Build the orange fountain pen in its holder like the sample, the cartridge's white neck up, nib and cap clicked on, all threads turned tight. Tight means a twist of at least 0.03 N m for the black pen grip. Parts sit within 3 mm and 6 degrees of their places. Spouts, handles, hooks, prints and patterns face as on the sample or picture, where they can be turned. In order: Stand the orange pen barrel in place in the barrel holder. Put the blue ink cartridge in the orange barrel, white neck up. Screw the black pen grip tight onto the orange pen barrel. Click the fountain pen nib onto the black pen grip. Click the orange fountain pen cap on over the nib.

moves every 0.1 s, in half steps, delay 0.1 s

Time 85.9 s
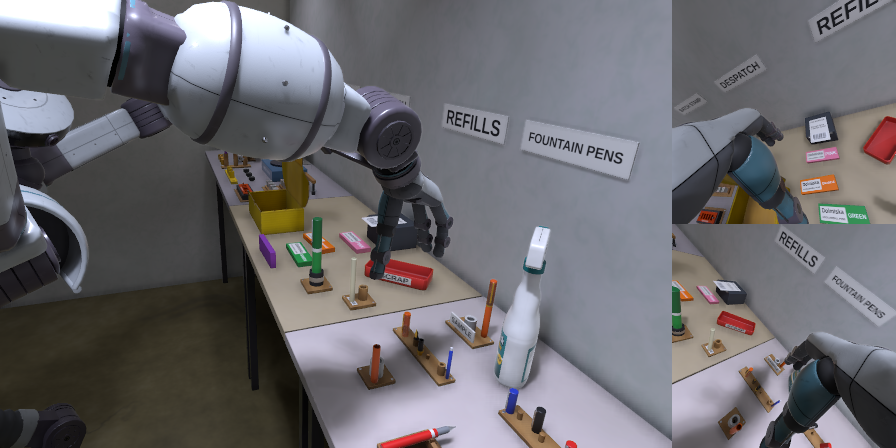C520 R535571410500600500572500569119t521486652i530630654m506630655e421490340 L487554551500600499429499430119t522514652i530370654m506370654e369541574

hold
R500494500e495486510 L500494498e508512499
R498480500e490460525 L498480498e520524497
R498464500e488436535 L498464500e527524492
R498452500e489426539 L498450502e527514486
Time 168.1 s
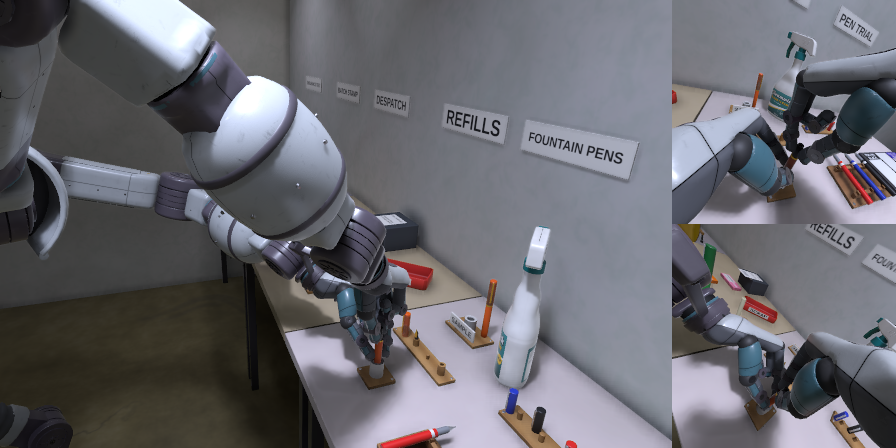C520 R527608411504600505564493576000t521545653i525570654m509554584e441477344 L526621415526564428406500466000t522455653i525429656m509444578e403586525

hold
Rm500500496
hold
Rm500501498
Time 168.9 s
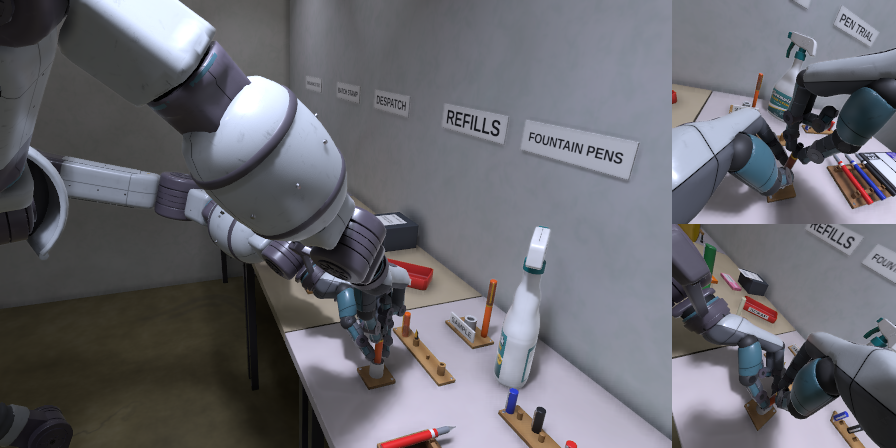C520 R527608411504600505564493576000t521546653i524571655m509556579e441477344 L526621415526564428406500466000t522455653i525429656m509444578e403586525

Rt501504499i501496499m500500501
hold
Rm500499502
hold
Rt501509497i501491497m500500501 Lt506480493
Rt500498500i501502500m500500502
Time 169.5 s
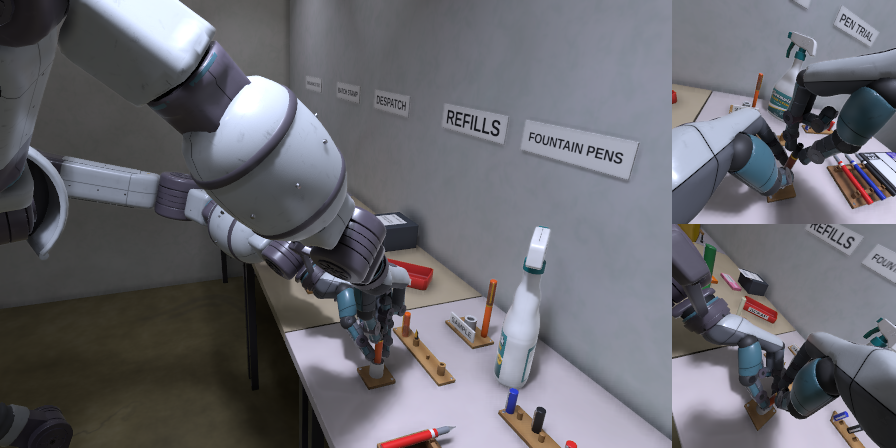C520 R527608411504600505564493576000t521545653i525571655m509555581e441477344 L526621415526564428406500466000t522455653i525429656m509444578e403586525

Rt499495500i501505500m500500503
Rt495497500i504504500m500500503
Rt491501500i508500500m500500503
Rt489506500i510495500
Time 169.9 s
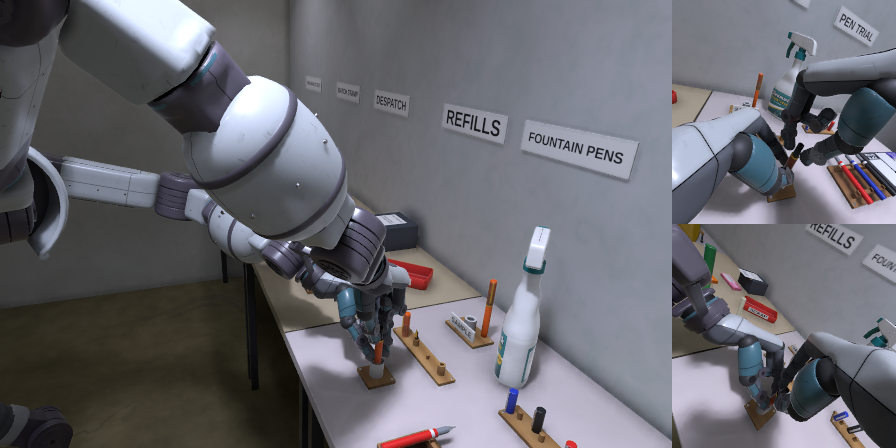C520 R527608411504600505564493576003t518542653i528575655m509555584e441477344 L526621415526564428406500466000t523455653i525429656m509444578e403586525

Rt491507500i508493500m500500502
Rt498508500i502493500
Rt506509499i497491498m500500502
Rt511511499i494488497
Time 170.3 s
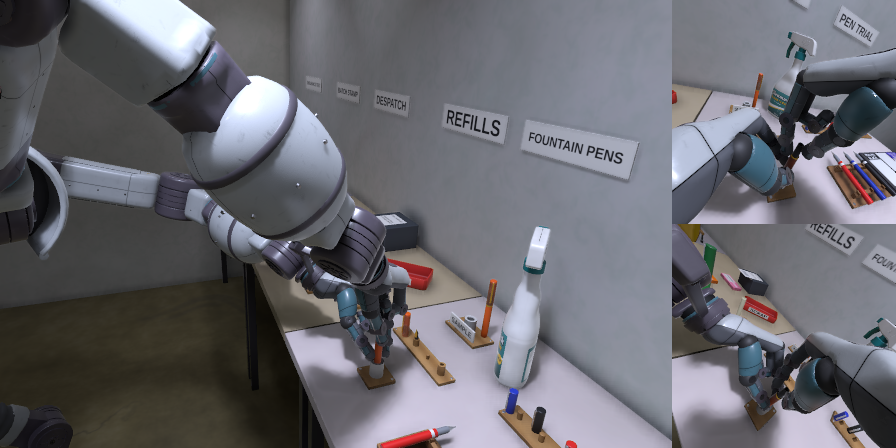C520 R527608411504600505564493576000t509549653i536567655m509555586e441477344 L526621415526564428406500466000t523455653i525429656m509444578e403586525

Rt512506499i496493498
Ri497495498
hold
Rt511507498i497495497
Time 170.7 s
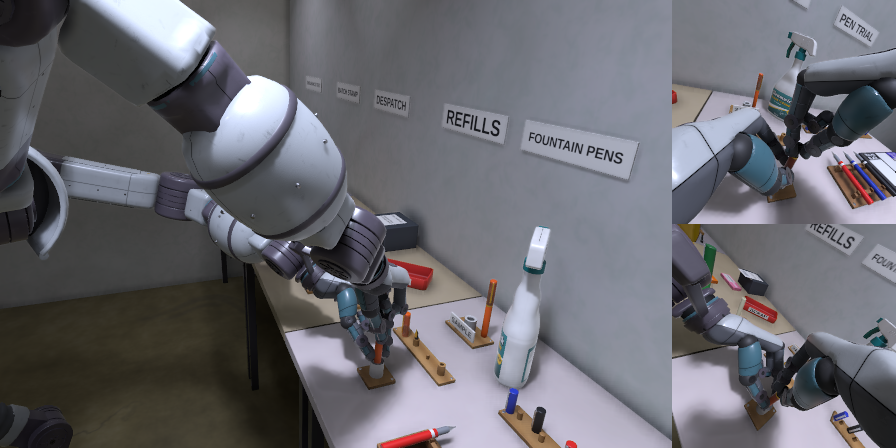C520 R527608411504600505564493576000t513550653i532565655m509555587e441477344 L526621415526564428406500466000t523455653i525429656m509444578e403586525

Ri497494497m500500501
Rt512508497i496494497
Rt513509497i496493497
Rt514510497
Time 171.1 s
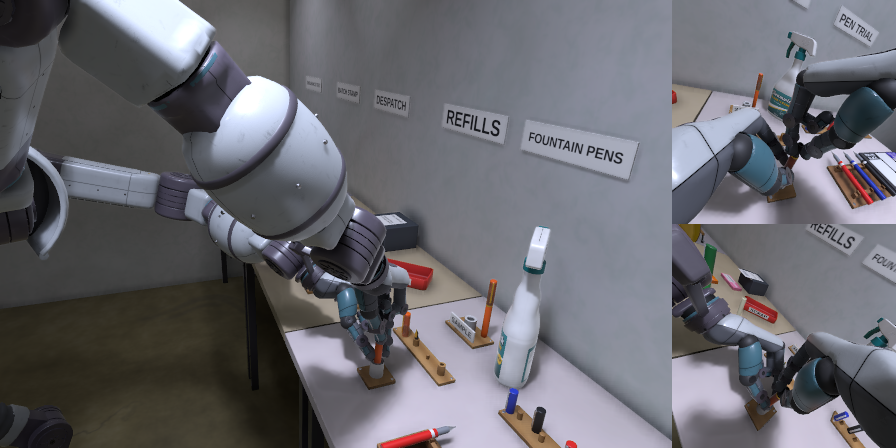C520 R527608411504600505564493577000t512549653i529566654m509555588e441477344 L526620415526564428406500466000t523455653i525429656m509444578e403586525

hold
Rt510498501i498505501
Rt509495501i498508501
Rt506494500i498509501
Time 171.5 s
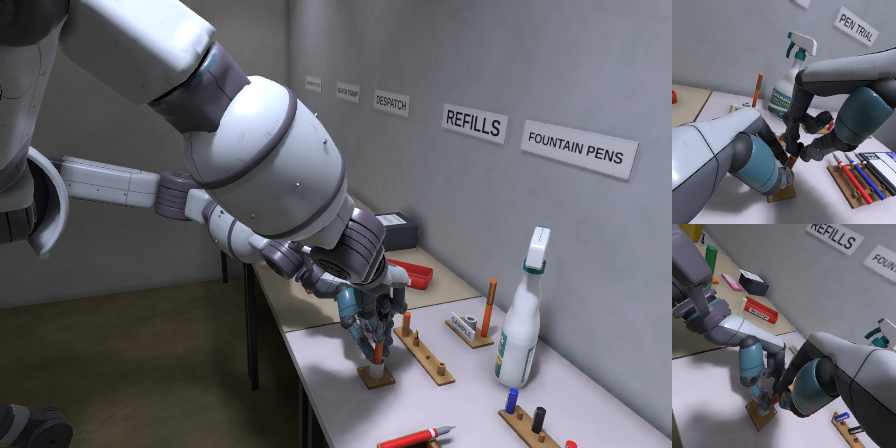C520 R526608412504600505564493577000t518545653i526568655m509555588e441477344 L526620415526564428406500466000t523455653i525429656m509444578e403586525

Rt499496499i501506500
Rt493500500i507501500
Rt489505500i511496500
Rt488508500i510493500
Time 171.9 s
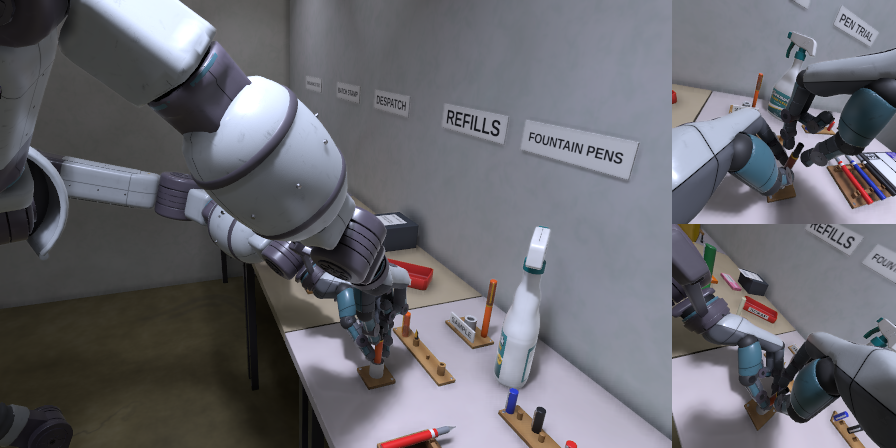C520 R527608411504600505564493576003t517541653i529575655m509555588e441477344 L526620415526564428406500466000t523455653i525429656m509444578e403586525

Rt494508500i505492500
Rt503509499i499491498
Rt510511499i495489497
Rt511511498i494489496
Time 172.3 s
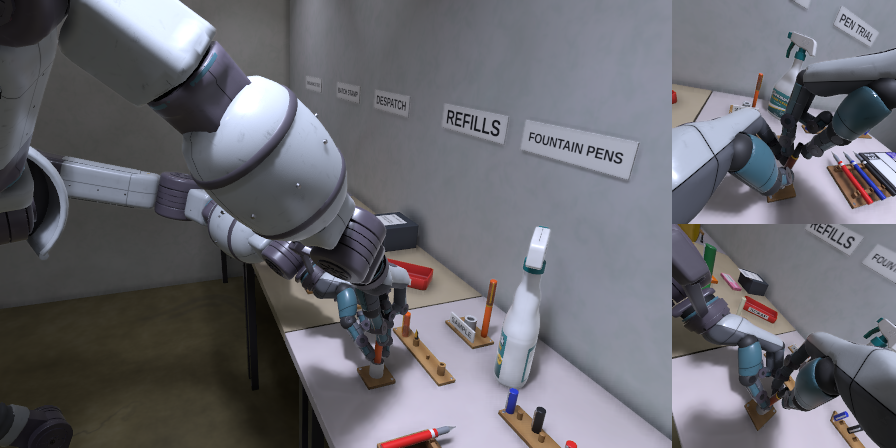C520 R527608411504600505564493576000t511551653i535565654m509555588e441477344 L526621415526564428406500466000t523455653i525429656m509444578e403586525

Rt510505499i496495498
hold
Rt512506498i498496498
Ri497495498
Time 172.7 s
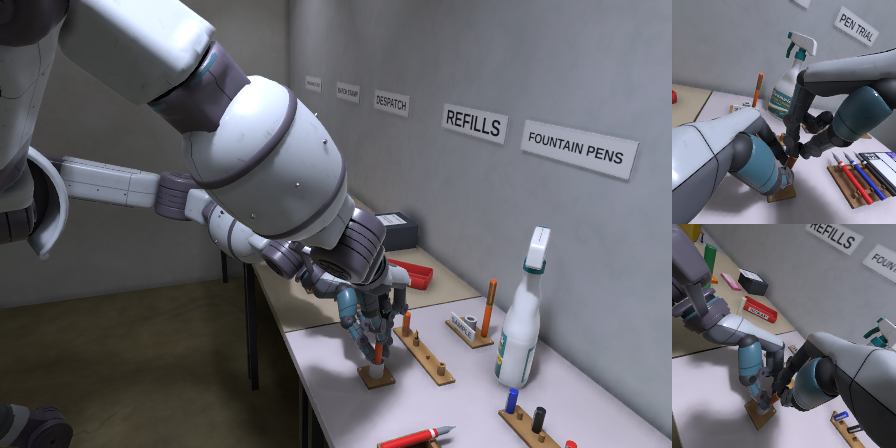C520 R527608411504600505564493576000t512550653i531564654m509555588e441477344 L526620415526564428406500466000t523455653i525429656m509444578e403586525

Rt513508497i497495497
Ri497494497
Rt513510497i497493497
hold
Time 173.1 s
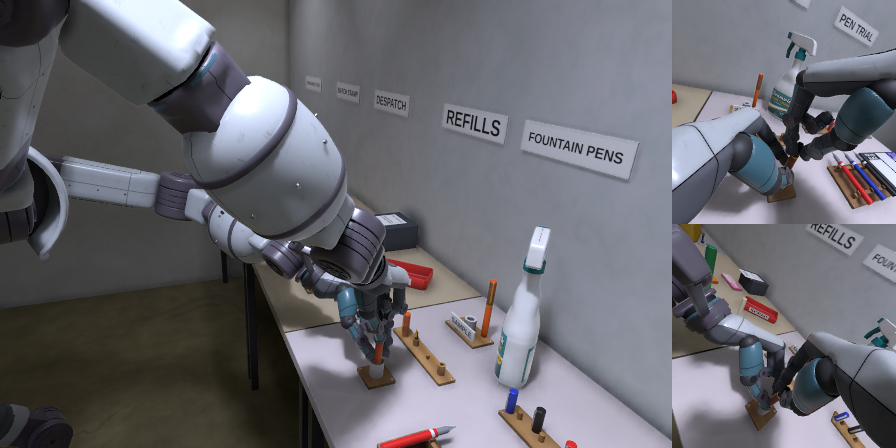C520 R527608411504600505564493577000t514548653i528566654m509555588e441477344 L526620415526564428406500466000t523455653i525429656m509444578e403586525

Rt513511496
Rt509508498i499495498
Rt507499500i499504500
Rt502493501i498509501
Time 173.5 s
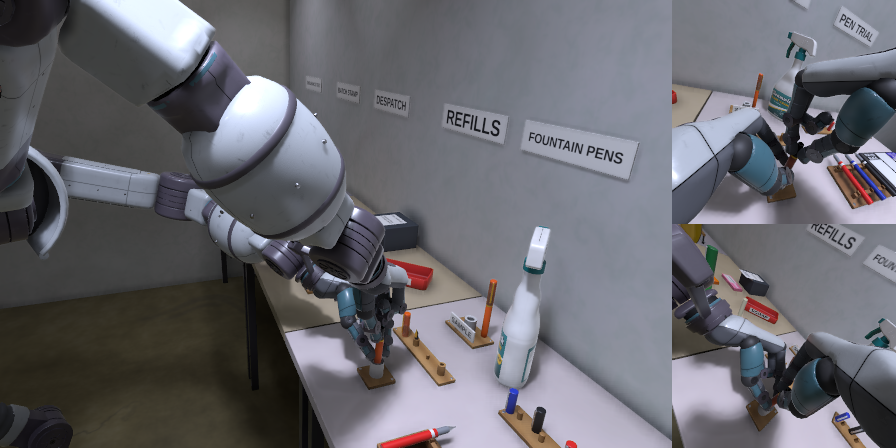C520 R526608412504600505564494577000t520547653i525567654m509555588e441477344 L526620415526564428406500466000t523455653i525429656m509444578e403586525

hold
Ri499506501
Ri501502500
Rt499499500
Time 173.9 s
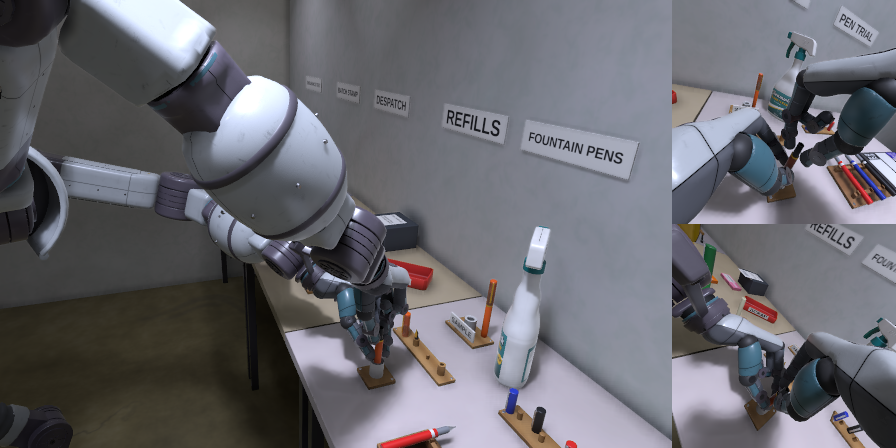C520 R527608411504600505564493576004t521541654i525576655m509555588e441477344 L526620415526564428406500466000t523455653i525429656m509444578e403586525

Rt500501500i499500500
Rt500499500i499500500m500500502
Ri499500500m500499505
Rt500499500
Ri500501500 Lt503489497i501512496
Lt500499500i500501500
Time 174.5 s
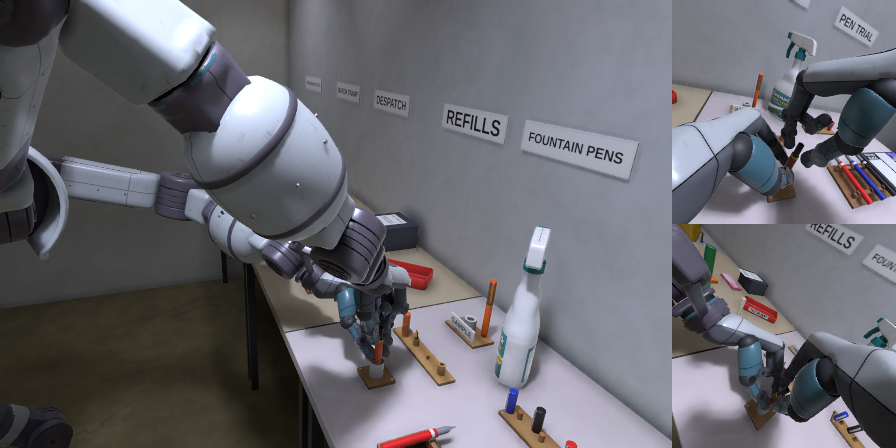C520 R527608411504600505564493576005t521540654i524576655m509554593e441477344 L526620415526564428406500466000t523455653i525429656m509444578e403586525

Lt500501500i500499500
hold
Lt500500499i500500499
Lt501501500i500499500
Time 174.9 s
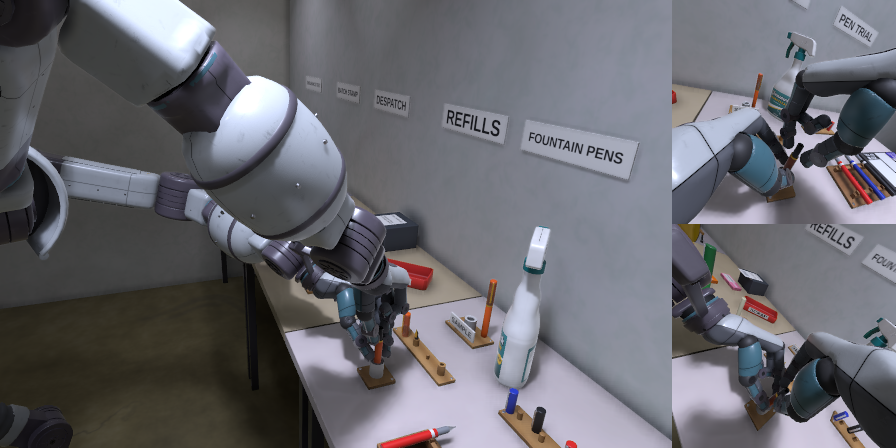C520 R527608411504600505564493576005t521540654i524577655m509554593e441477344 L526620415526564428406500466002t522457653i525426656m509444578e403586525

Lt501504500i500496500
Lt500509500i499491499m500501506
Lt499509500i498492499m500500507
Lt499505500i498495499m500500507
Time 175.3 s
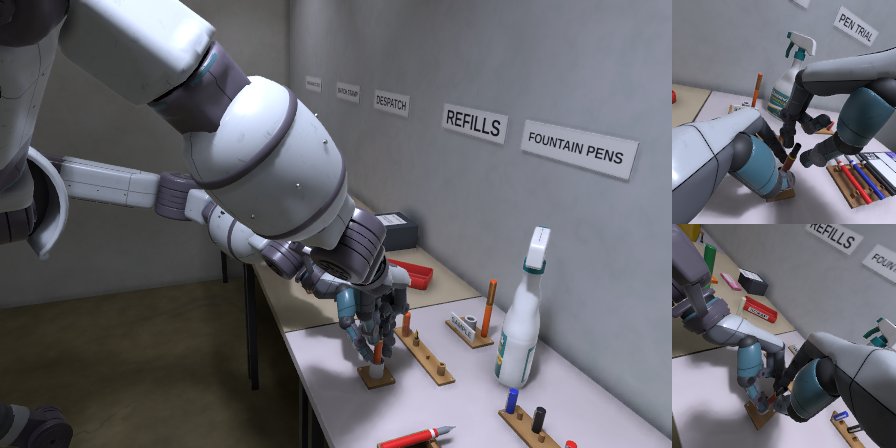C520 R527608411504600505564493576005t521540654i524577655m509554593e441477344 L526621415526564428406500466010t523463653i525421655m509445582e403586525

Lt499501500i499499500m500500507
Lm500500503
Lm500500503
Lm500500503
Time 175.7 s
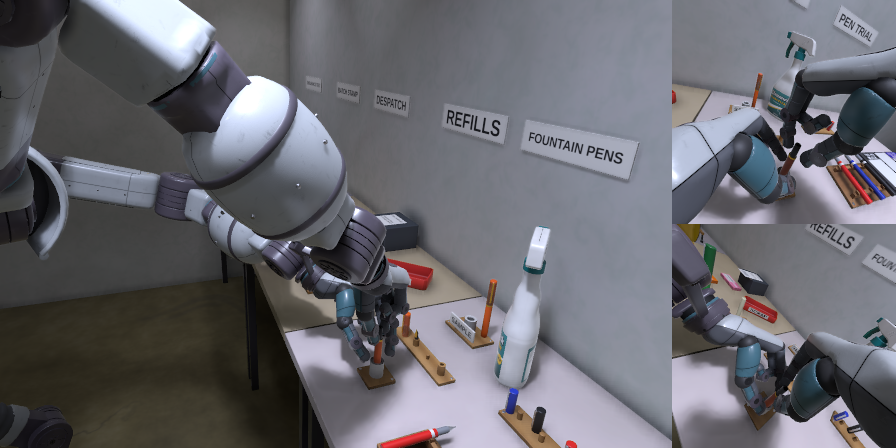C520 R527608411504600505564493576005t521540654i524577655m509554593e441477344 L526621415526564428406500466015t522466653i523418655m509445589e403586525

L498494506
L493482520m500500502
R500500500 L487468537m500500502
L480456553e482470553
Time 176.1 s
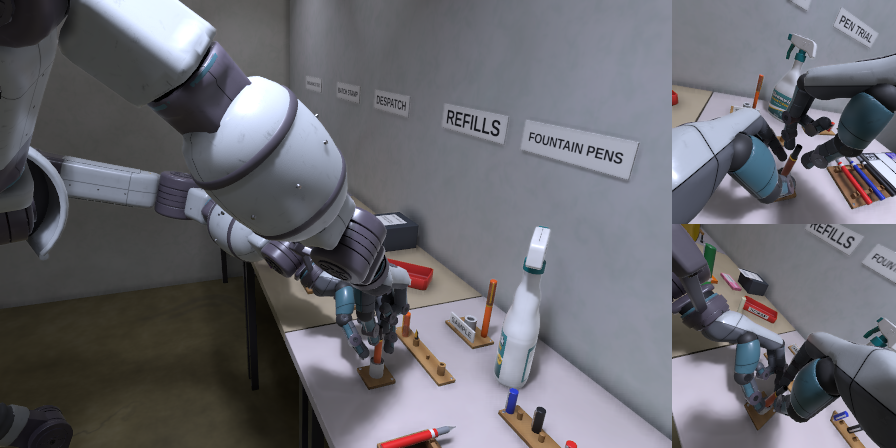C520 R527608411504600505564493576005t521540654i524577655m509554593e441477344 L525618418527564428406500466015t521466653i523418655m509445592e402585529

R500490500e496498498 L478450559504504500500e482454559
R500474500 L482452557510512499500e486434553
R502456502500502500500 L487460549516520497500
R507442509500506500500 L491468545522526497500
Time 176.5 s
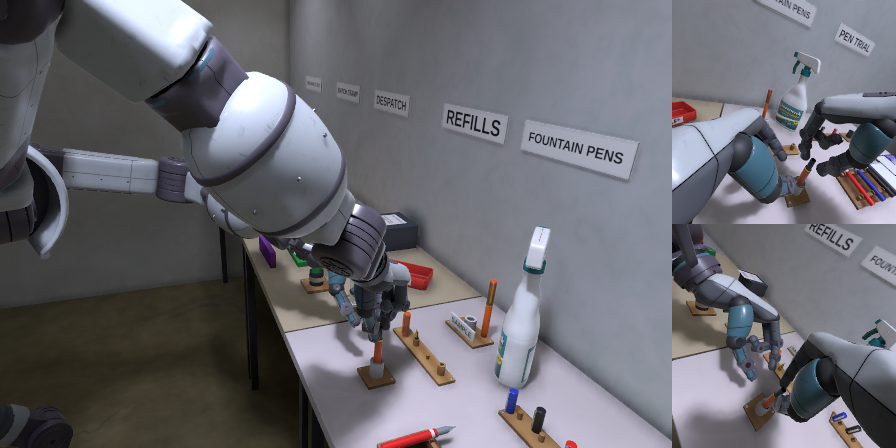C520 R527604411504600505564493576005t521540654i524577655m509554593e438474345 L521608430524568430404503471015t521466653i523418655m509446593e399572541

R517448519500512500500 L495474544524528496500
R532476534500524498500 L497474546524528496500e495448518
R543502543502534498500 L499480548526528498500e491478515
R549514545502538498500 L499482546526528498500e493480512
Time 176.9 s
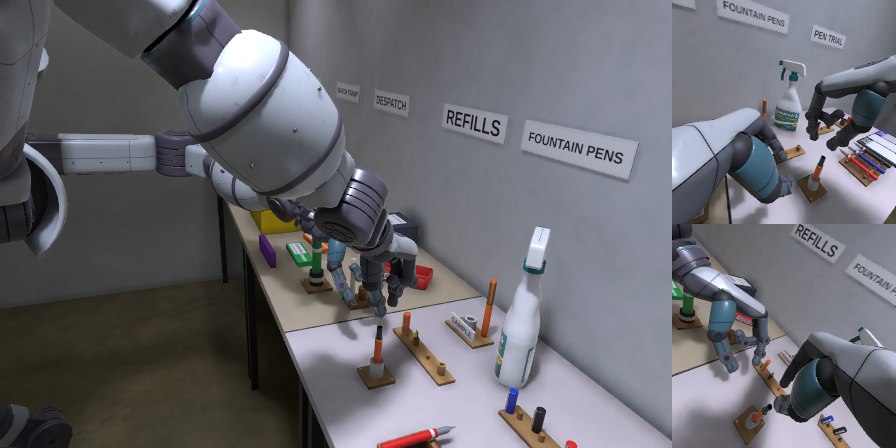C520 R532596416506600505574492567005t521540654i524577655m509554593e439468356 L519603440513579440401510492015t521466653i523418655m509446593e398561545

R549518545502538498500 L499484544524528496500e497476508
R545520545500538496500 L499482544524530496500
R539526541500538496500 L497484546526530496500
R534540534502538494500 L497484546526528496500e498474502
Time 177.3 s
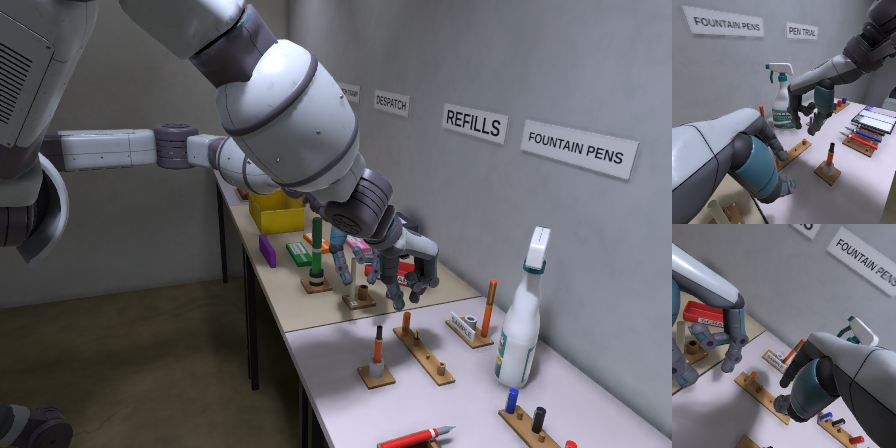C520 R542600426508600504590491544005t521540654i524577655m509554593e448468371 L519599450504588454402512516014t521466653i523418655m509446593e397556547

R528552528502538494500e551542513 L499486546526528496500e500470500
R521560519500536496500e553560490 L501486544526528496500e502480498
R515560513500528498500e550568473 L499488542524528496500e502488496
R513554509500516498500e542560475 L497486544524528496500
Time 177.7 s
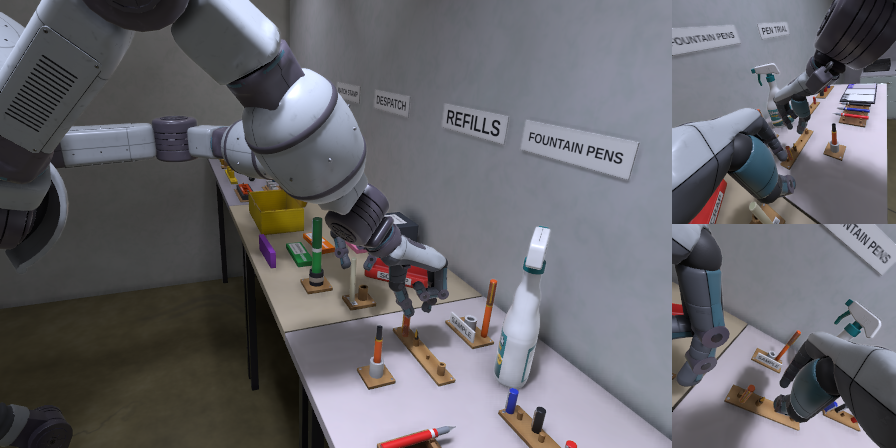C520 R548611431511599502598489518005t521540654i524577655m509554593e458479371 L518597461500596471408511538014t521466653i523418655m509446593e397552546

R509536509e529542486 L497484544526528496500
R504518504e515520493 L495484544526528496500
Re502504496 L495486544524526496500
L495488542522526497500
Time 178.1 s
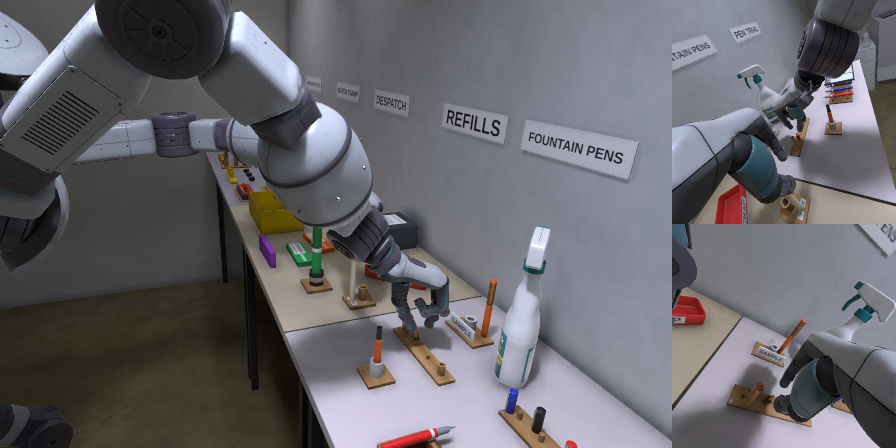C520 R550617433512599502598488514005t521540654i524577655m509554593e462484370 L518594471499599489419506558014t521466653i523418655m509446593e397548546

L498492530518520499500
L501494514
L500498502504502500500
hold
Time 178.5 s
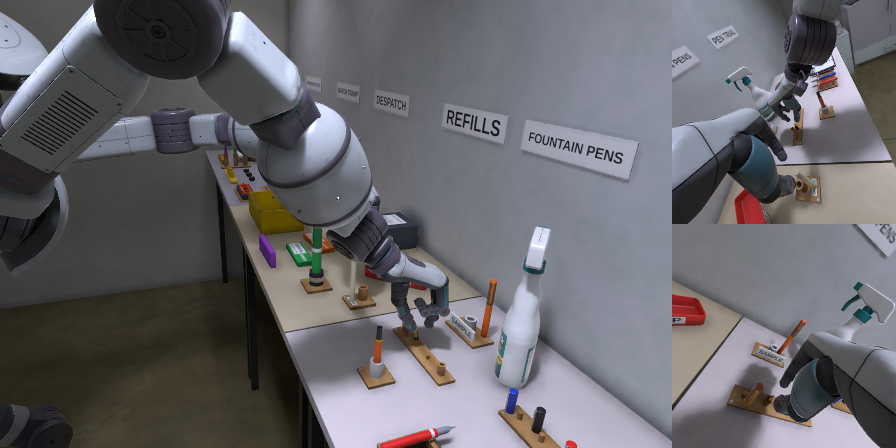C520 R550617433512599502598488514005t521540654i524577655m509554593e462484370 L517592477500600499426500567014t521466653i523418655m509446593e398546545

L498500500500500500500
L500500500
hold
hold
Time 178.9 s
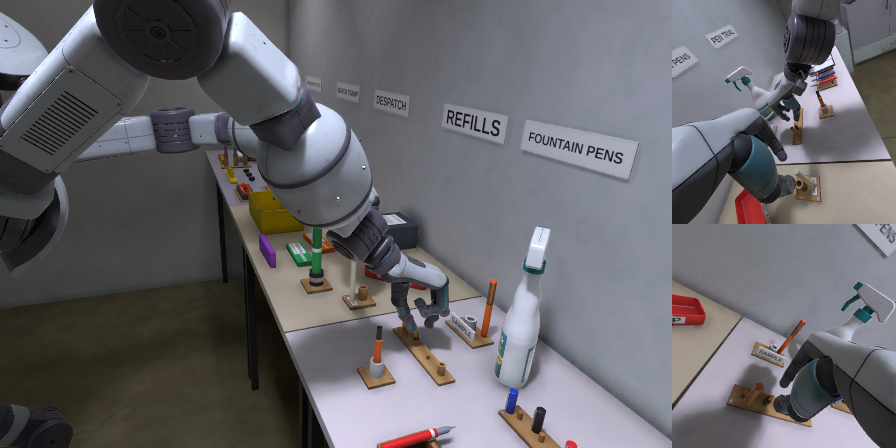C520 R550617433512599502598488514005t521540654i524577655m509554593e462484370 L517592477500600500426500567014t521466653i523418655m509446593e398546545

hold
R498508506
R497516510500498500500
R497524508
R500526504
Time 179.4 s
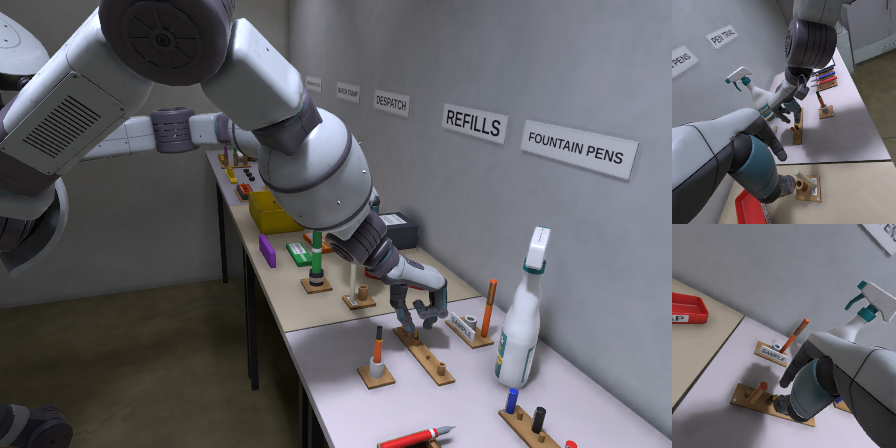C520 R549620434512599502598488515005t521540654i524577655m509554593e464487369 L517592477500600500426500567014t521466653i523418655m509446593e398546545

R500522502
R500516500
hold
hold
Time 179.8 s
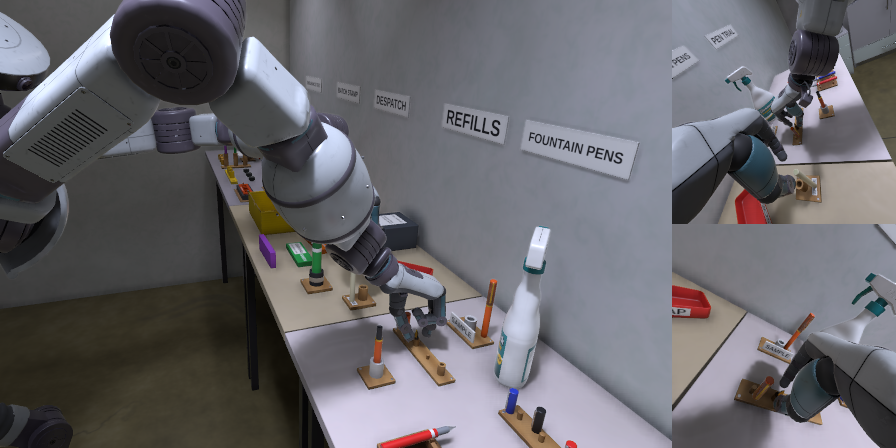C520 R549624434512599502598488515005t521540654i524577655m509554593e466490368 L517592477500600500426500567014t521466653i523418655m509446593e398546545

R500500502
hold
hold
hold
Rt500505500i500496500
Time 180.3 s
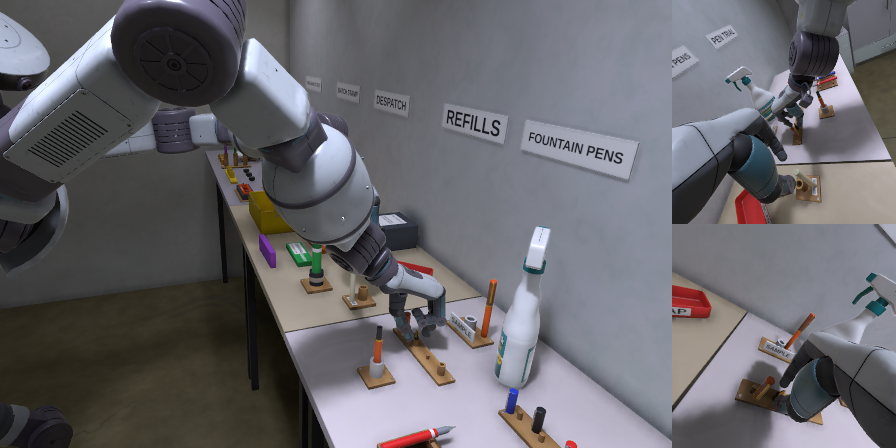C520 R549624434512599502598488515005t521540654i524577655m509554593e466491368 L517592477500600500426500567014t521466653i523418655m509446593e398546545

Rt500506500i500495500
Rt500506500i500495500
Rt500506500i501494500
Rt500505500i501494500
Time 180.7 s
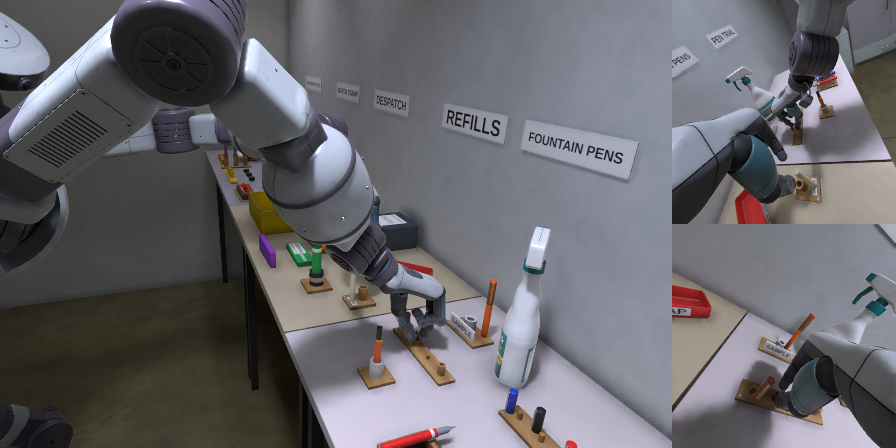C520 R549624434512599502598488515000t521546654i524571655m509554593e466491368 L517592477500600500426500567014t521466653i523418655m509446593e398546545

Rt500501500i501494500
Rt501504498i501496498m500500499
Rt501509497i501493497m500500497
Rt501514495i501491496m500499496
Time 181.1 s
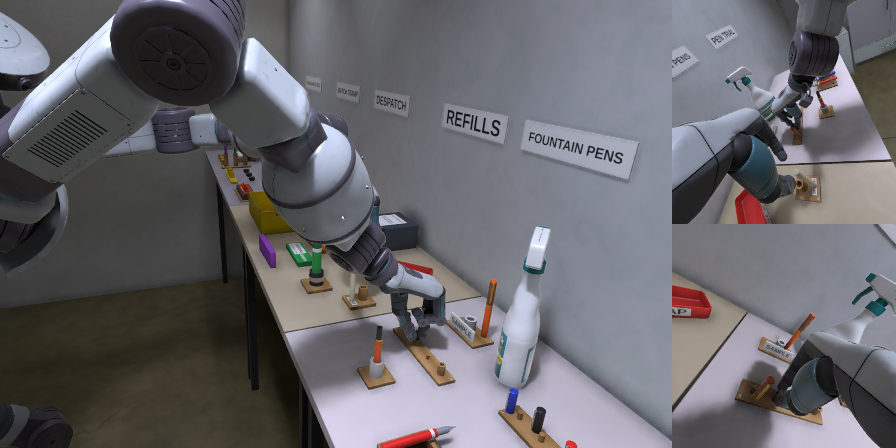C520 R549624434512599502598488515000t521547654i525568655m509554592e466491368 L517592477500600500426500567014t521466653i523418655m509446593e398546545

Rt501512496m500500496
Rt502512496m500500496
R500490500i502490497m500500496
R500472500t502511497m500500496e485472509
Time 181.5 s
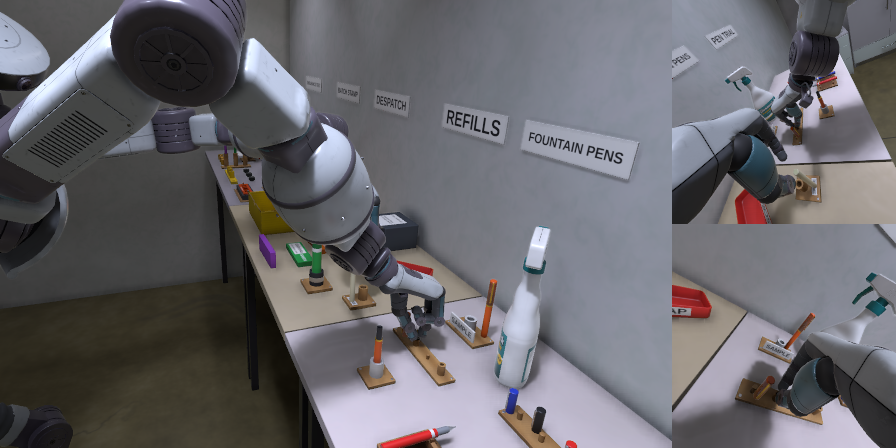C520 R549623434512599502598488515000t521548653i525568655m509554587e466490368 L517592477500600500426500567014t521466653i523418655m509446593e398546545

R494454494500498500500e471456508
R485440485500496500500i501489496m500500496e458450491
R477442478500486500500e455466457 L498500500
R476454474500474500500m500500496e458480443
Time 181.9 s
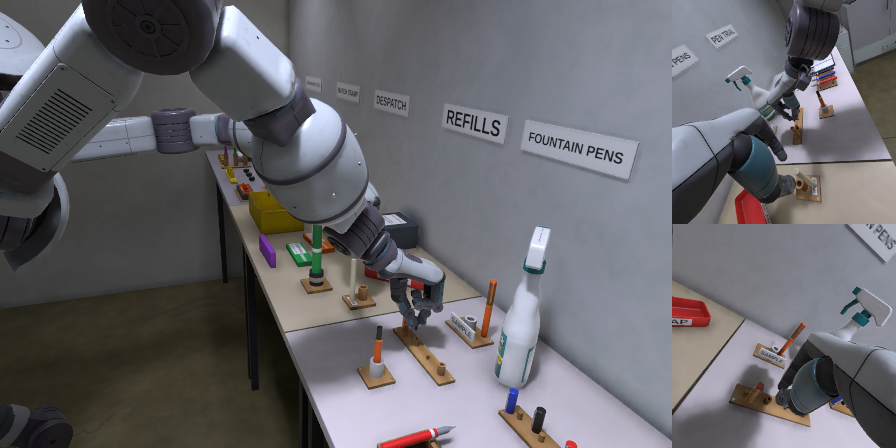C520 R546612432512599502597487520000t521548653i525568655m509554582e458482364 L517592477500600500426500567014t521466653i523418655m509446593e398546545

R480466471500466500500
R480470473500462502500m500501498
R478468476500462502500
R478466476500464500500
